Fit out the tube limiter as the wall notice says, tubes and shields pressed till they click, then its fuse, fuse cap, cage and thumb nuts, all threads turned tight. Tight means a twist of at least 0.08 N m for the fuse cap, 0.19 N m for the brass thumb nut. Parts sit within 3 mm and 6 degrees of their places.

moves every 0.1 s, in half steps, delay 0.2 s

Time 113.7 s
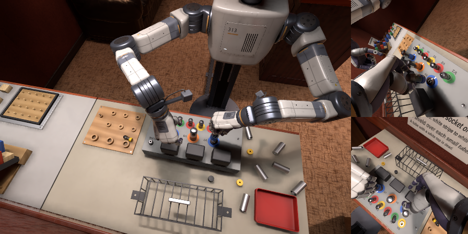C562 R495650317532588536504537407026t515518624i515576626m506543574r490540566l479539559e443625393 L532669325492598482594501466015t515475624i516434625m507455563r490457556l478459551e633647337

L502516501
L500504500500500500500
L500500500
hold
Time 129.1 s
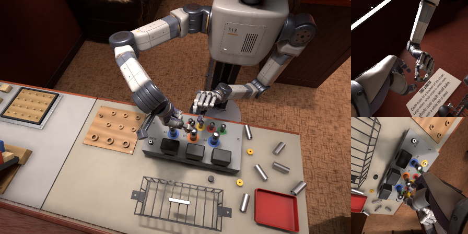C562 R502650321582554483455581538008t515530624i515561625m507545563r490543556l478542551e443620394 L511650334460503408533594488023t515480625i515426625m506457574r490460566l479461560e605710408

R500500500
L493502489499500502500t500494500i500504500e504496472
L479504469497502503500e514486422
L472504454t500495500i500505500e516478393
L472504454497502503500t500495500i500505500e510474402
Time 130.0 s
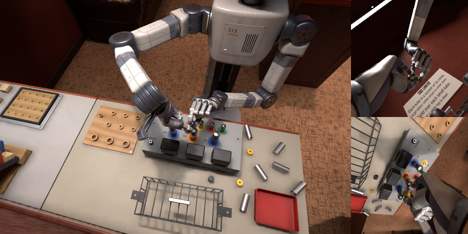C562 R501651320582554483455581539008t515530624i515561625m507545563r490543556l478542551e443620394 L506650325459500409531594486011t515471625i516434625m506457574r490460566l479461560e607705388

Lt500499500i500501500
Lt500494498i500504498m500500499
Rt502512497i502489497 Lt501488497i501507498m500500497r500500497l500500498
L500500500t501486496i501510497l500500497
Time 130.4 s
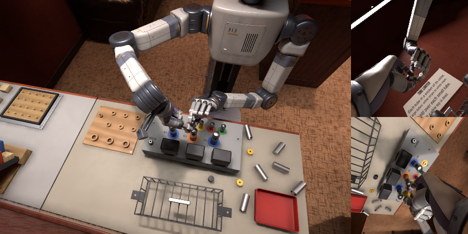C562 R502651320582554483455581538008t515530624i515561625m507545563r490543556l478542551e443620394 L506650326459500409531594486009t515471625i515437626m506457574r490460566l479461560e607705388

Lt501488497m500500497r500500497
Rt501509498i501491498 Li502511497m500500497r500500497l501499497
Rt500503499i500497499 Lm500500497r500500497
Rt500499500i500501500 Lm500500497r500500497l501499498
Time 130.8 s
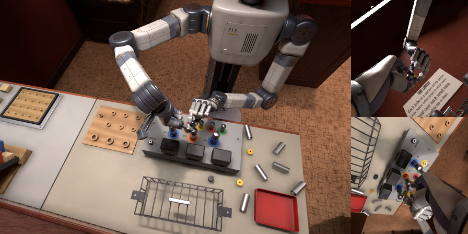C562 R502650321582554483455581538008t516530624i516561626m507545563r490543556l478542551e443620394 L506650326459500409531594486006t515469624i515438625m506456571r490460563l479461557e607705388

Rt500497500i500503500 Lm500500497r500499497l500500498
Rt500495500i500505500
Rt500492500i500508499m500499505r500498504l501498503 Lm500500497r500499498l500500498
Rt500496500i500506500m500499504l500499503
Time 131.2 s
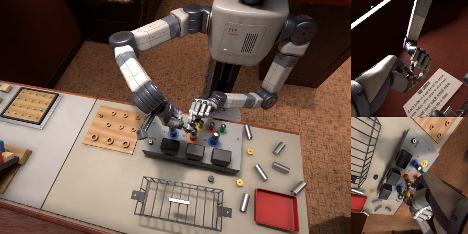C562 R501650320582554483455581538012t516528624i515564626m507545563r490543556l478542551e443620394 L506650326459500409531594486006t515469624i516438625m506456567r490459559l479460554e607705388

Rm500500506r500498506l500498505
R497498501m499500506l500499503 Lm500499498r500499498l500499499
R485488505m499500506r500500504
R465478513499498502500t499500500m500500502r500500502l501500502 L497500501501502498500
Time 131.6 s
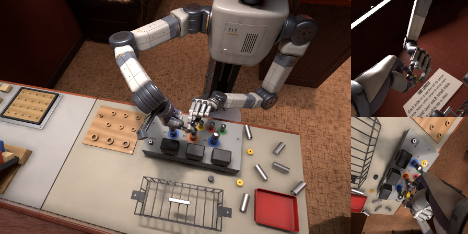C562 R502651320582554483455581538020t516523624i515571626m507544569r490541561l478540556e443620394 L506650326459500409531594486006t515469624i516438625m506456564r490459557l479460552e607705388

R437474520493488506500m500500502r500500502 L486500516504508489500e501500498
R417476523490478511500r500500502 L473496533506516477500e506494483
R418482521486470514500l500500502 L467492543509522469500e520476439
R431490515487470517500m500500501 L468492540510526466500e536448390
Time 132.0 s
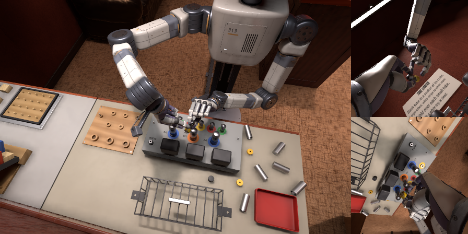C562 R494647323582556485452580534020t515523624i516571626m506544573r490541564l479539558e440619398 L504651327456504410535593487007t515469624i516438625m506455563r490458556l478459551e607705387

R440494512487468517500r500499501 L470496536512528462500e540418355
R438494512484464520500 L468498535515532454500e530388347
R429494514482460521500 L462498539517536449500e518364353
R424496517481458523500 L461502543517540442500e506348368
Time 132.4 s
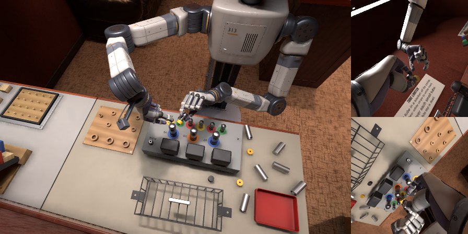C562 R480645327578563496438577516020t515523624i516571626m506544574r490540566l478539560e437617402 L498650335445520419553584485007t515469624i516438625m506455563r490458556l478459551e613692364

R423498519481456523500 L461508541519540443500e496338388
R424498517478456524500 L467516537519540443500e491332407
R422498516478456524500 L470524530519540443500e486328429
R423498519482462521500 L474532525519540443500e482344451
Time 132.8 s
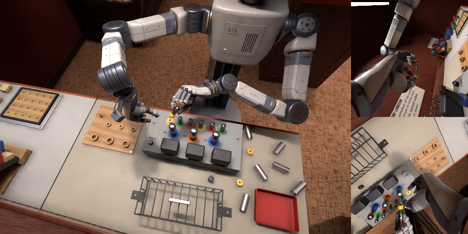C562 R465645330567574508427567488020t515523624i516571626m506544574r490540566l478539560e434616408 L490652343440549437575562477007t515469624i516438625m506455563r490458556l478459551e613663342

R427498518485468518500 L476536519520538446500
R441500515489476513500 L482540515519536449500e462368486
R456498509493484508500 L484542509518534451500e454398498
R473500505496492505500 L485548507519534449500e440440508
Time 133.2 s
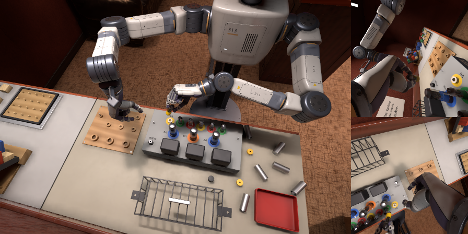C562 R450645334554583514425555463020t515523624i516571626m506544574r490540566l478539560e431617416 L486659348450575458585535462007t515469624i516438625m506455563r490458556l478459551e608634335

R486500503499496502500e499502504 L484556509519536447500e424480517
Re499496502 L483562513519538447500e411510521
L484568515518536451500
L486564514513528464500
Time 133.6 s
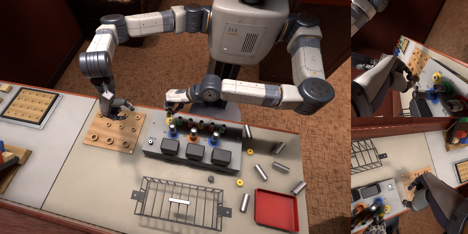C562 R445645335551585515426552457020t515523624i516571626m506544574r490540566l478539560e430617417 L484670350471593476583512446007t515469624i516438625m506455563r490458556l478459551e595628338

L493556508508516479500
R503500499 L499536502t502488497r499499500l500499500
L502518501
L500504500500500500500
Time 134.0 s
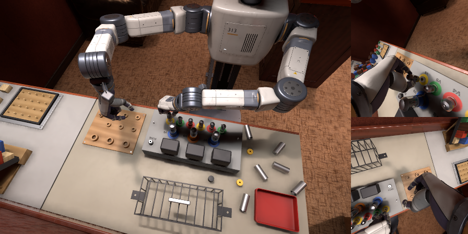C562 R445645335551585515426552457020t515523624i516571626m506544574r490540566l478539560e431617417 L482681353488599487574500433007t515469624i516438625m506455563r490458556l478459551e585634342

hold
hold
hold
hold
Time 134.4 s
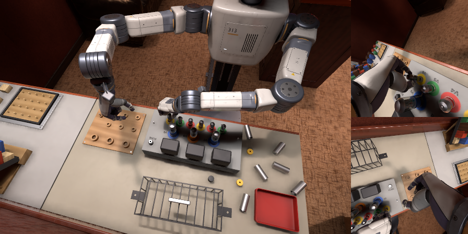C562 R445645335551585515426552457020t515523624i516571626m506544574r490540566l478539560e431617417 L482682353489599487574500433007t516468625i516438625m506455563r489457556l478458551e584634342

L501500498503500503500
L501502496505500504500
L501506496
L501510498
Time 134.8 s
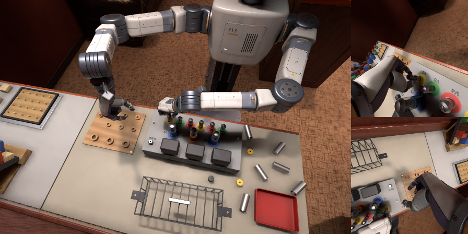C562 R445645335551585515426552457020t515523624i516571626m506544574r490540566l478539560e431617417 L482683352487599489574502433007t516468625i516438625m506455563r489457556l478458551e585635342

L500512500
L500512500
hold
hold
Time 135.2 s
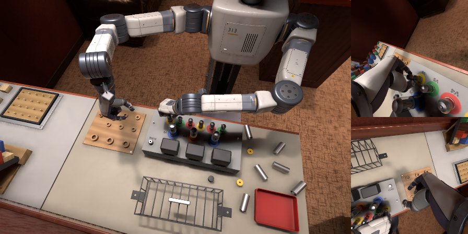C562 R445645335551585515426552457020t515523624i516571626m506544574r490540566l478539560e431617417 L482684352487599490574503433007t516468624i516438625m506455563r489457556l478458551e585636342

hold
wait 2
Lt503479492i503520492m500500501r500500501l501501501
L502508501t504467485i505531485
L502516501t505463482i507535481l501500500
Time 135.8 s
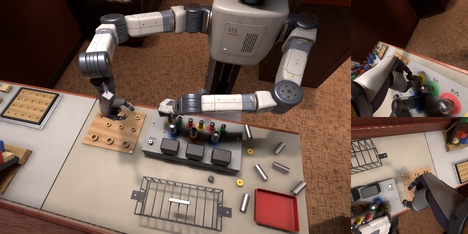C562 R446645335551585515426552457020t515523624i516571626m506544574r490540566l478539560e431617417 L482684352487599489574503433006t516468624i516438625m506455563r489457556l478458551e585637342

L502526501t505463482i507536481r500500499
L500534500m500500499
L501538498r500499499l500500499e499514502
L499534497e499512502
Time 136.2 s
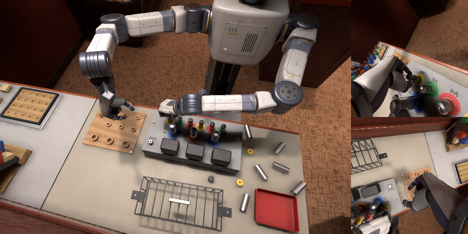C562 R446644335551585515426551457020t515523624i516571626m506544574r490540566l478539560e431617417 L482686353486598489574503433005t515467624i515438625m507455564r490458556l479458552e586638342

Le499510502
L498522499
L498512499
L498510499
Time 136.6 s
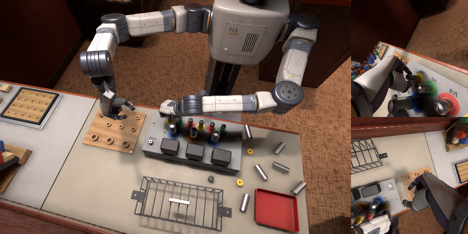C562 R446644335550585515426551457020t515523624i516571626m506544574r490540566l478539560e431617417 L483687352486598489574503433005t515467624i515438625m507455563r490457556l478458551e586638342

L498510499
hold
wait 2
L498502499500500500500
hold
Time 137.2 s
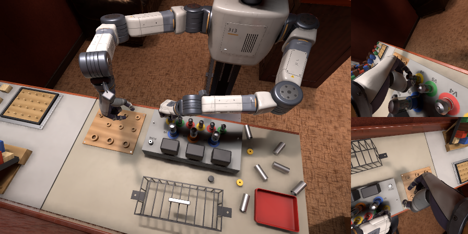C562 R446644335551585515426552457020t515523624i516571626m506544574r490540566l478539560e431617417 L482686352487599489574503433005t515467624i515438625m507455563r490457556l478458551e586637342

Lt505463481
hold
L500500500
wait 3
Lt503473489i505526489
Lt500492498i501508498
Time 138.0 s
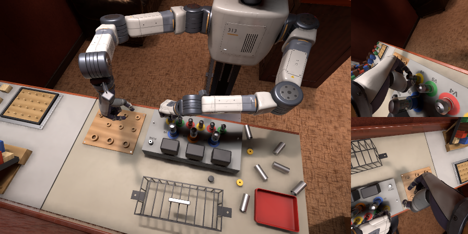C562 R446645335551585515426552457020t515523624i516571626m506544574r490540566l478539560e431617417 L482686352487599489574503433006t515468624i515438625m507455563r490457556l478458551e586637342

Lt500501500i500499500
Lt500503500i500497500
Lt500506500i500495500m500500501
Lt500513500i500488500m500500502r500500503l500501501
Lt500510500i500492500m500501507r500502506l501502505
Lt500505500m500502508r500501504l500501504
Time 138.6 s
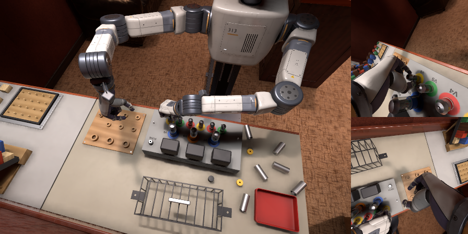C562 R445645335551585515426552457020t515523624i516571626m506544574r490540566l478539560e431617417 L482686352487599489574503433017t515475625i515431626m507455564r490457557l478459551e586637342

Lm500501507r500502505l500501503
Lm500500504l501502503
L501494498m500499503r500502503l501501503
L506472496r500500502
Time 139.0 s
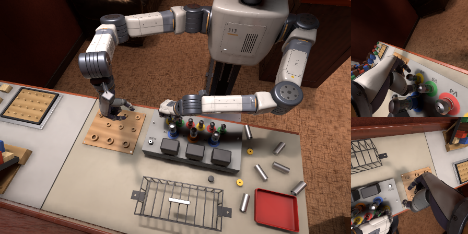C562 R445645335551585515426552457020t515523624i516571626m506544574r490540566l478539560e431617417 L482686352487599489574503433023t515480625i515426625m507457573r490459563l478461556e586637342

L517446487r500500502l500500501
L549422471498502499500l500500501
L579414454498504499500l500500501e568456472
L603420440496504499500e590456469
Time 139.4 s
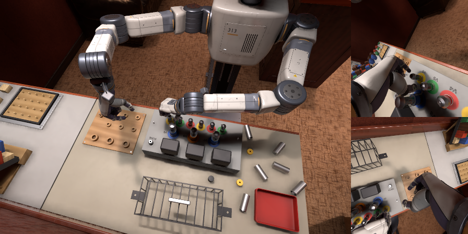C562 R445645335551585515426552457020t515523624i516571626m506544574r490540566l478539560e431617417 L486678350487598489574503433024t515480625i515426625m507456574r490460566l478462558e589633340

L612434432496504499500e599468474
L619450431497504497500e599478481
L622462429497506497500e603488487
Re500496500 L625476426495506496500e601492492
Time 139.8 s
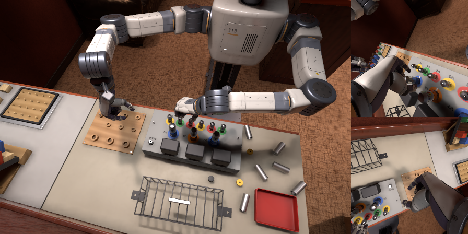C562 R446645335551585515426552457020t515523624i516571626m506544574r490540566l478539560e431617417 L506664338487598487572501431024t515480625i515426625m507456574r490460566l478461559e608627335

L626484425494506498500e601496498
L628494423494506498500e597504503
L626494425494506498500e589504507
L626500425493506495500e583504513
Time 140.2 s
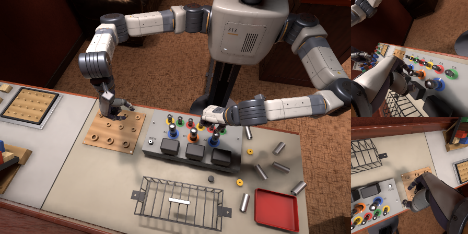C562 R446645335551585515426552457020t515523624i516571626m506544574r490540566l478539560e431616417 L530660324487598484570497428024t515480625i515426625m507456574r490460566l478461559e627626334

L625502426493506495500e576502513
Re501498498 L626500425493506495500e570500517
L626500425494506498500e562500516
L627508425494506498500e559500519
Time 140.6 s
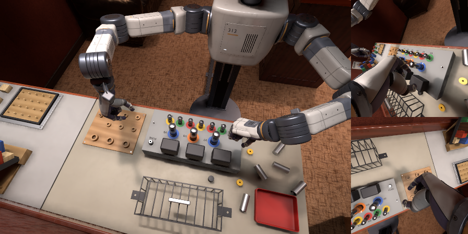C562 R445644334551585515426552457020t515523624i516571626m506544574r490540566l478539560e431616417 L554660309488597480566493426024t515480625i515426625m507456574r490460566l478461559e642627337

L626512425494506498500
L623524426492506497500
L620538427493506495500
L616556432493506495500
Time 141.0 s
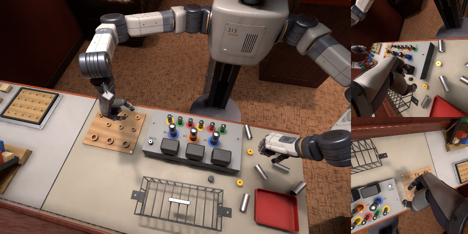C562 R446645335551585515426552457020t515523624i516571626m506544574r490540566l478539560e431616417 L578662295488596477563489423024t515480625i515426625m507456574r490460566l478461559e653628340

L609570435494504498500e522516510
L599588440494504498500
L591600444494504498500
L582606451
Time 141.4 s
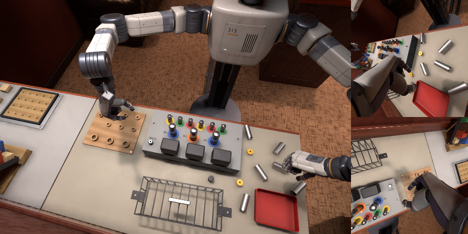C562 R446645335551585515426552457020t515523624i516571626m506544574r490540566l478539560e431616417 L599675282488596473561486422024t515480625i515426625m507456574r490460566l478461559e657631343

L571600458496504499500
L551584470
L530564483
L511536493499500497500
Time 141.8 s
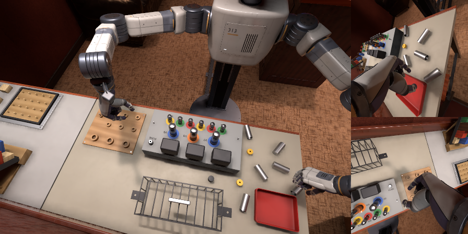C562 R446645334551585515426552457020t515523624i516571626m506544574r490540566l478539560e431616417 L613694274488595472559484421024t515480625i515426625m507456574r490460566l478461559e654639342

hold
hold
L500500500
hold
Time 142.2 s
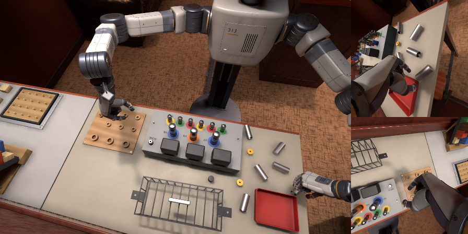C562 R445645335551585515426552457020t515523624i516571626m506544574r490540566l478539560e431616417 L615698273489595471558483421024t515480625i515426625m507456574r490460566l478461559e653641342

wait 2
L500516500
L502532501497500501500
L502548501
L502548501
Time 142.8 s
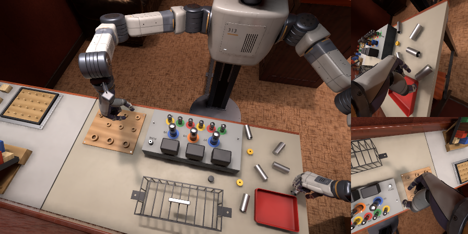C562 R445645335551585515426552457020t515523624i516571626m506544574r490540566l478539560e431616417 L615701273489595471558483421024t515480625i515426625m507456574r490460566l478461559e653642342

L500542500e492510499
L499532502e493506495
Le497502497
L500506500
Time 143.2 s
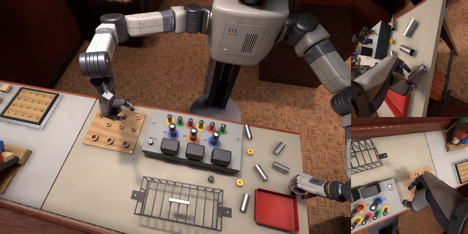C562 R446645335551585515426552457020t515523624i516571626m506544574r490540566l478539560e431616417 L615709273489595470558482421024t515480625i515426625m507456574r490460566l478461559e652645342

hold
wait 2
Rt500494500i499506499 Lt501494500i500505500
hold
Lt500495500i500505500
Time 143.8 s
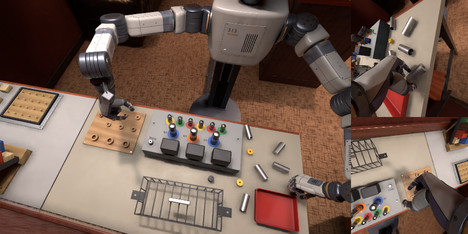C562 R445645335551585515426552457020t515523624i516571626m506544574r490540566l478539560e431616417 L615710273489595470559482421023t515480625i515427625m507456574r490460566l478461559e652645342

Ri500501500 Lt500495500i500505500
Lt500496500i500505500
Lt500495500i500505500
Lt500497499i500503499
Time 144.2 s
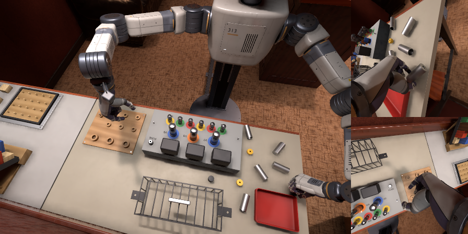C562 R445645335551585515426552457028t515517624i515577625m506544574r490540566l478539560e431616417 L615710273489595470559482421013t515473625i515433626m507456574r490460566l478461559e652645342

Lt500493498i501507498m500500498r500500498l501499499
Lt501489497i502511497m500500497r500500497l501499497
Lm500500497r500500497
R514500497497498501500 L497486501t501488497i501512497m500500497r500500497l501500498
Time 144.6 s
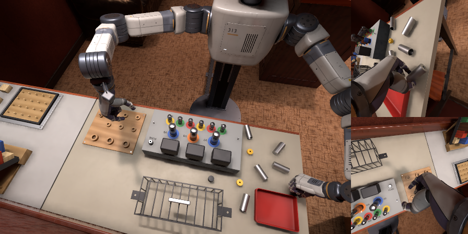C562 R445645335551585515426552457028t515517624i515577625m506544574r490540566l478539560e431616417 L615710273489595470559482421011t515472624i516435625m507456573r490460564l479461558e652645342

R543498488492496504500 L492462504503496499500m500500497r500500497l500500498
R578496478487490506500 L476434506510484497500m500500497r500500497l500500498
R610494468479486510500 L454420511518468496500m500500497r500500497l500500498
R627496461472480511500 L438418513525454494500m500500497r500499497l500499498
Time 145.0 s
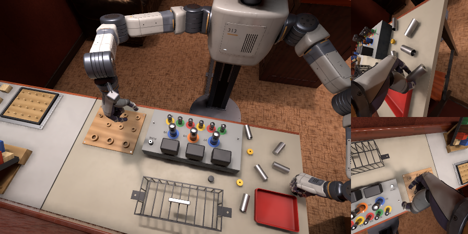C562 R452644332549587513426548453028t515517624i515577625m506544574r490540566l478539560e431616416 L613704274491596472561483423011t515472624i515435625m507456569r490460561l479460555e653643342

R634496460467476515500 L431426513531446492500
R633494461462474516500 L436436513532444493500m500500497r500499498l500499498
R635494462460472517500e520494458 L440444512532444493500e478474490
R635494462458470516500e523494455 L445448512531444492500e482474491
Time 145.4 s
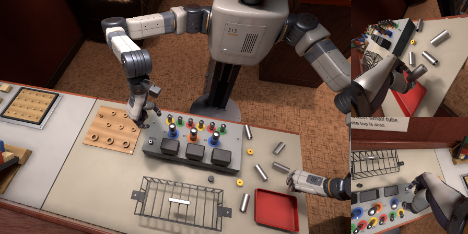C562 R476644325539592501431530434028t515517624i515577625m506544574r490540566l478539560e434616410 L602690277502599489583492444011t515472624i515435625m507456565r490459558l478459552e649638340

R635496464457468518500e529494449 L447452510531444492500m500499498r500499499l500499499e482476491
R635496464457468518500e534498442 L447454510531444492500
R633498463457468518500e540500438 L448454509532444493500
R633496461458470516500e549502431 L447454510532444493500r499499499
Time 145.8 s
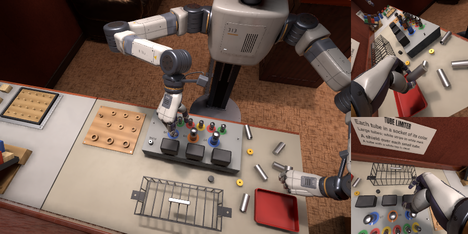C562 R502643317529594482444501417028t515517624i515577625m506544574r490540566l478539560e439615400 L592680280507599511597496477011t515472624i515435625m507455563r490458556l478458551e646633338

R633498463458470516500e556506429 L449452511531444492500
R633496461460472515500e563506427 L446450512531444492500
R631498463462474516500e571504428 L445448512531444492500
R627500461467476514500e577504430 L439446514530444494500
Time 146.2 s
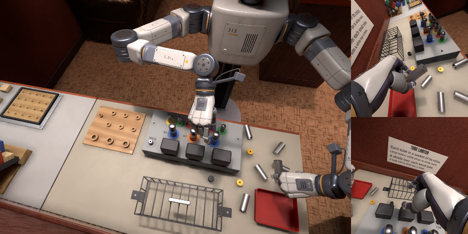C562 R527642309524589462463472411028t515517624i515577625m506544574r490540566l478539560e450616386 L582671283504594533599492512011t515472624i515435625m507455562r490457556l478458551e643629337

R621502461472480511500e582508434 L439444514528448493500
R604504466478484509500e576510445 L443448515524456494500
R579510471485490505500e562510459 L450456514518468496500
R545510480 L466470511511480498500
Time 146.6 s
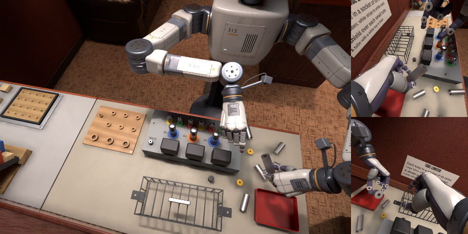C562 R550642301523583449479453414028t515517624i515577625m506544574r490540566l478539560e465617374 L570660286494587549589483542011t515472624i515435625m507455562r490457556l478458551e642624337

R519508488 L483484505
R503502497498500499500 L496494501
R500500500
L500500500500500500500
